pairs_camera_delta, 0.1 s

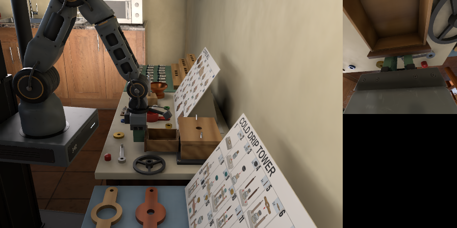R -114 80 1031, -3 91 42, 5 42 -91, 19. Base. Camera 547, 3 -91 -41

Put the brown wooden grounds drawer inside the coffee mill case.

position x=+13 y=+2 z=+1 rotation rx=+0.2 ry=+0.2 rz=-0.4 grip=-19 | base forward=+0 left=+0 turn_left=+0.0
